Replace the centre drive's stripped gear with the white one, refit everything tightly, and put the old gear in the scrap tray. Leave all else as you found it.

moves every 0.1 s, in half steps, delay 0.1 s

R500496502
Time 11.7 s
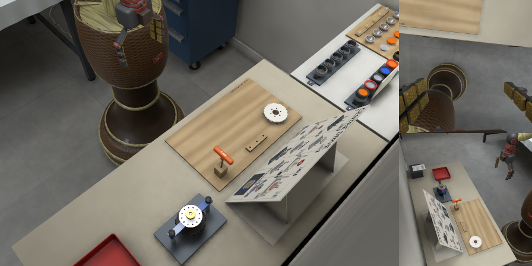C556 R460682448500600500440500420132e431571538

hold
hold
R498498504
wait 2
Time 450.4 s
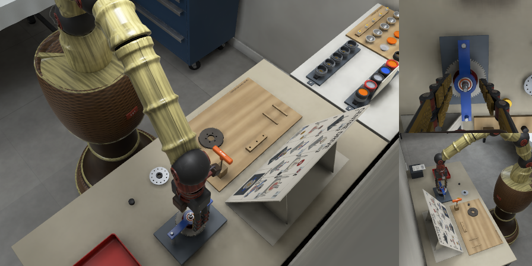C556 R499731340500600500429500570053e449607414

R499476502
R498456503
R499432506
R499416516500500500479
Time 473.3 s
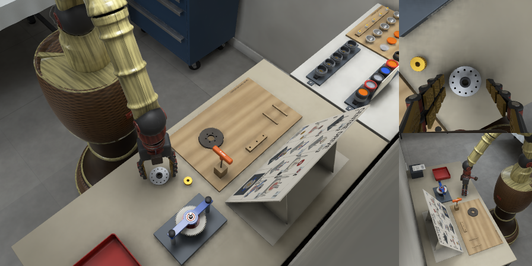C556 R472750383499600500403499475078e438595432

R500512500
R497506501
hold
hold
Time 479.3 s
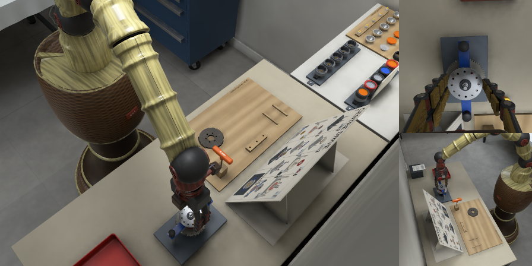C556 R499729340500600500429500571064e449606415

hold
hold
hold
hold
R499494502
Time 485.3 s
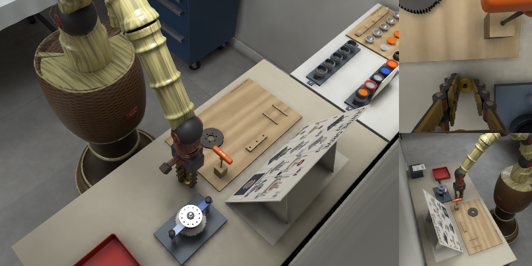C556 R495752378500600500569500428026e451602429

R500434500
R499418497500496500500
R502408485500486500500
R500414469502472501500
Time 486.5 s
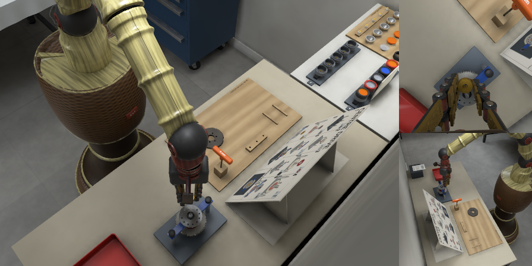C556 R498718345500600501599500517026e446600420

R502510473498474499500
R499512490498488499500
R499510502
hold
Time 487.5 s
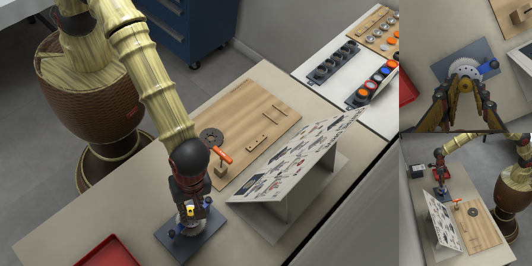C556 R499721340500600500594500533026e447603417

R498508503
R499508502
R499508502
R500508504
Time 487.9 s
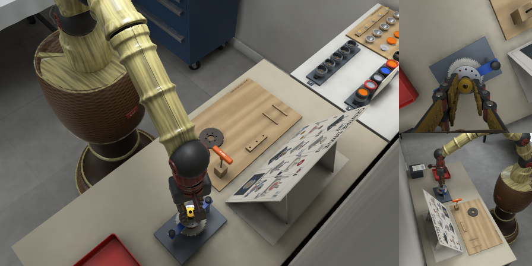C556 R499723340500600500594500533026e448604417

R500504504
R498500503
hold
hold
R498500503500550500500
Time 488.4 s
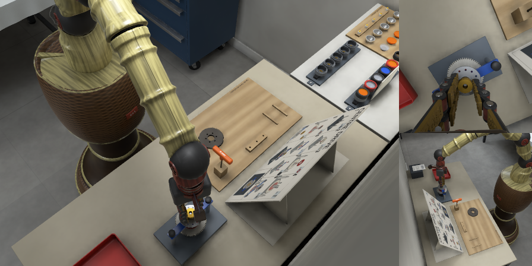C556 R499724340500600500594500533026e448604416

R498500503500600500500
R498500503500624500500
R498500503500626500500
R498500503500628500500
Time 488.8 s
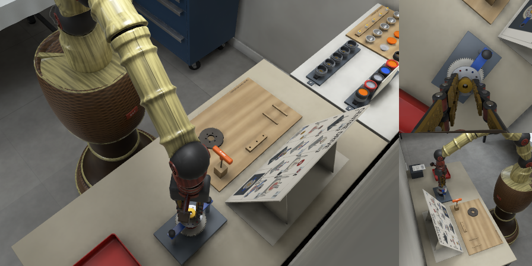C556 R499724340500600500595500469026e448604416

R498500503500628500500
R497500505500628500500
R497500505498628499500
R497500505498628499500
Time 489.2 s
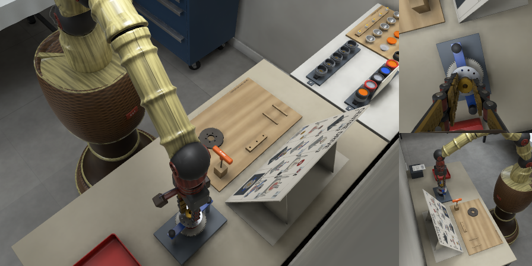C556 R499724339500600500535500406026e448604416

R497500505500626500500
R497500505500626500500
R497500505500628500500
R499500506500628500500
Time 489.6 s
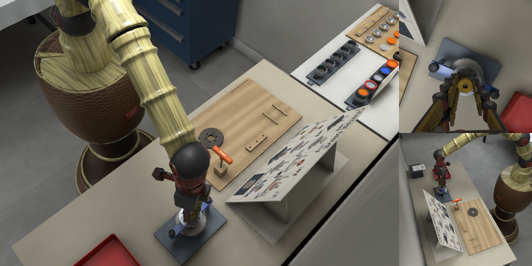C556 R499724339500600500460500409026e448604416

R499500506500628500500
R499500506498628499500
R499500506498628499500
R499500506500626500500
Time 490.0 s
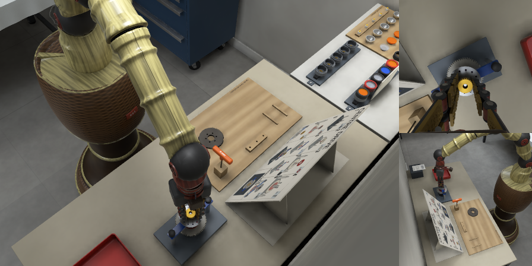C556 R499724339500600500403500475026e448604416

R499500506500626500500
R500500504500628500500
R500500504501628498500
R500500504499628497500
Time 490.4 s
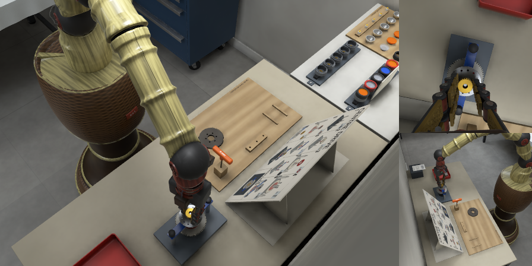C556 R498724339500600500419500559026e448604416

R500500504498628499500
R500500504498626499500
R500500504498626499500
R500500504498628499500
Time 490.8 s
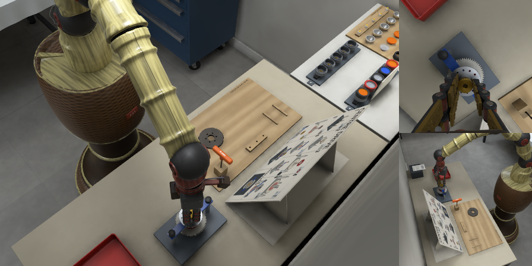C556 R499724340500600500506500600026e448605416

R500500504498620499510
R500500504498578499500
R498500503500532500500
hold
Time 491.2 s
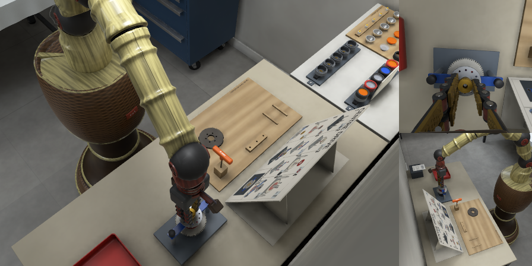C556 R499724340500600500566500575026e448604416

hold
R501494503
hold
hold
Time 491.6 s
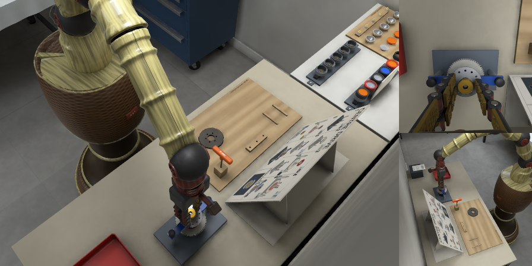C556 R498725340500600501568500573036e448605416

hold
R499498502500450500500
R499496502500402500500
R498496503500376500500
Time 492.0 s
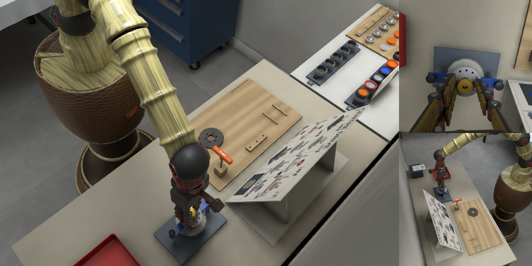C556 R499725340500600501550500587036e448605416

R500496504500374500500
R500496504500374500500
R501496503500374500500
R499496502500374500500
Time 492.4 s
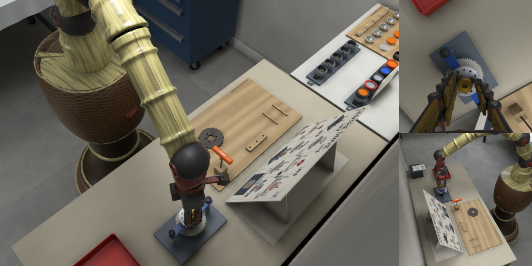C556 R499725340500600500465500594036e448605416

R499496502500374500500
R498496503500374500500
R498496503500374500500
R498498503500374500500
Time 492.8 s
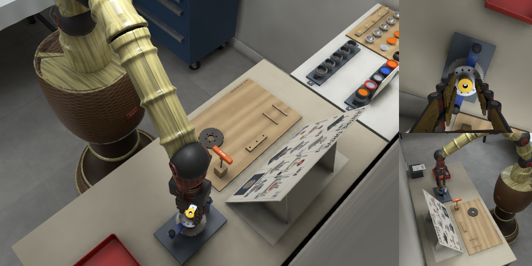C556 R499725340500600500405500531036e448604416

R499498502500374500500
R501498503500374500500
R501496503500374500500
R500496504499374502500
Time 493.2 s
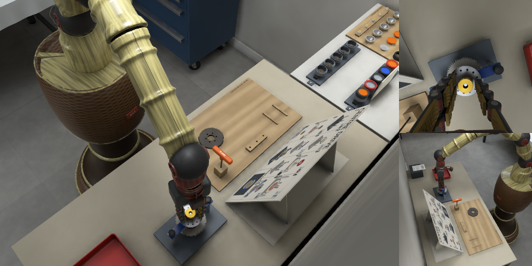C556 R499725340500600500416500446036e448605416

R498496503499374502500
R499496502500374500500
R499496502500374500500
R499496502500374500500
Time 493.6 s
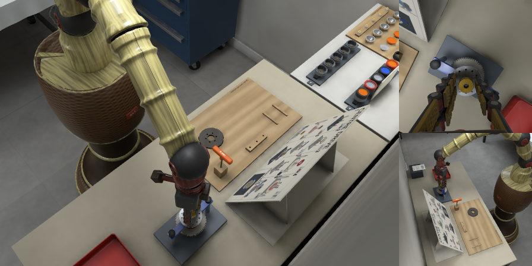C556 R499725340500600500490500401036e448604416

R500496504499374502500
R501496503500374500500
R501496503500374500500
R499496502500376500500
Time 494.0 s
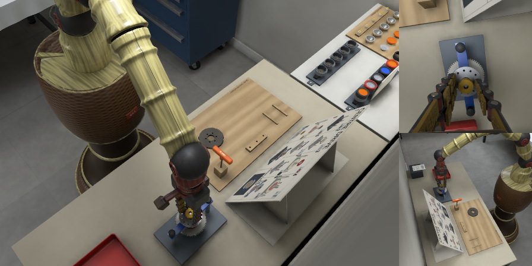C556 R499725340500600500571500430036e448604416

R498496503500374500500
R498496503500374500500
R498496503500382500486
R501496503500424500500
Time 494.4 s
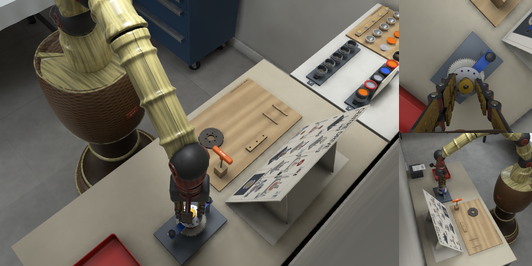C556 R498725340500600500599500510036e448605416

R501496503500470500500
hold
hold
hold
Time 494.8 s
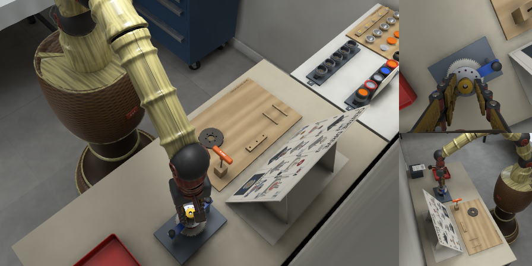C556 R499725340500600500594500533030e448605416

hold
hold
R498496503500500500494
hold
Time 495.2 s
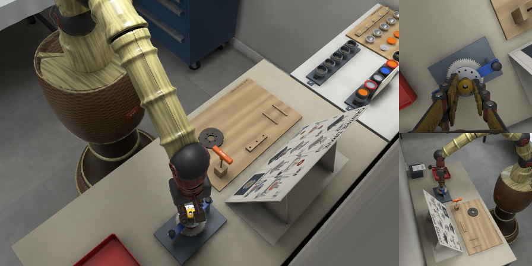C556 R499725340500600500595500533026e448605416

hold
R498496503498548499500
R498496503498598499500
R498496503500624500500
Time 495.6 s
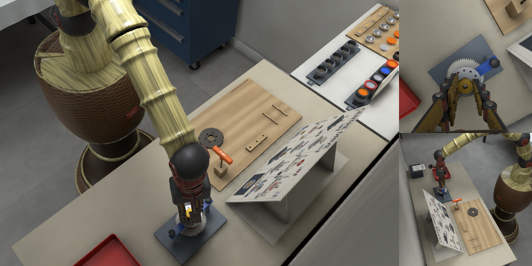C556 R499725340500600500599500512026e448604416

R498496503500626500500
R498496503500626500500
R498496503500626500500
R498496503500626500500
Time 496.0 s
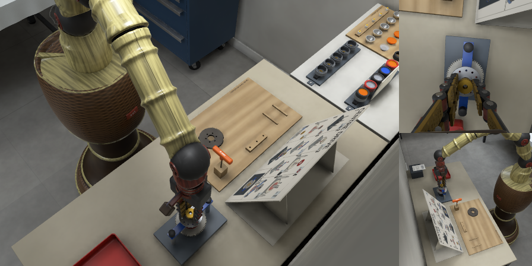C556 R499725340500600500572500431026e448604416

R497496505500626500500
R497496505500626500500
R497496505500628500500
R497496505498628499500
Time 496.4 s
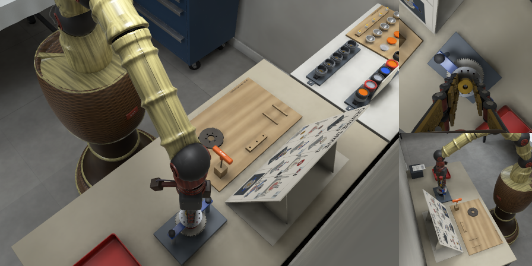C556 R499725339500600500480500402026e448605416

R497496505498626499500
R497496505500626500500
R499496506500626500500
R499496506500626500500
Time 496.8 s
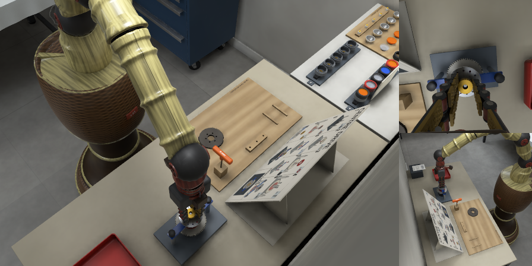C556 R499725339500600500411500454026e448604416

R499496506500626500500
R499496506500628500500
R499496506500628500500
R499496506500626500500
